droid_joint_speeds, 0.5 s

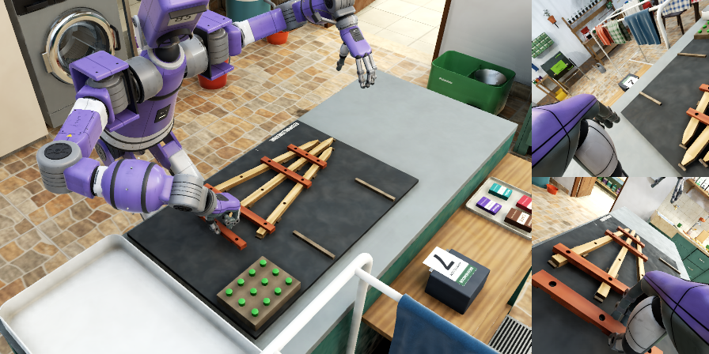R joints 124 58 -96 94 123 -65 -60, 510 -190 53, 0 0 -100, 3 100 0, 15, tips 15 30 124, 24 60 125, 6 60 125, -10 40 61. L joints 122 85 -59 106 94 -82 8, 472 387 229, 0 0 -100, -97 25 0, 96, tips 15 12 123, 21 -106 124, 4 -106 125, -13 -107 122. Torso joints 342. Base. Camera 1214 -783 1007, -52 55 -65, 73 68 0

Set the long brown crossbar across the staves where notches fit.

[0.15, -0.27, -0.05, 0.14, -0.05, 0.15, 0.39, 1.00, 0.000, 0.000, 0.000, 0.000, 0.000, 0.000, 0.000, 0.000, 0.000, 0.000, 0.004, -0.008, 0.00, 0.00, -0.01, 0.00, 0.00, 0.00, 0.00, 0.00, 0.000, 0.000, 0.000, 0.000, 0.000, 0.000, 0.000, 0.000, 0.000, 0.000, 0.000, 0.000, 0.001, 0.000, 0.000, 0.000]
